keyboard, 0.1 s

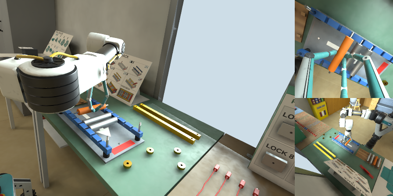R -186 378 681, -2 100 -2, 74 0 -68, 16, tips 0 -33 199, 5 3 198, -3 3 199. Base. Camera 453, 6 38 92, 99 -16 0

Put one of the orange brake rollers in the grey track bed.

> f4 z5
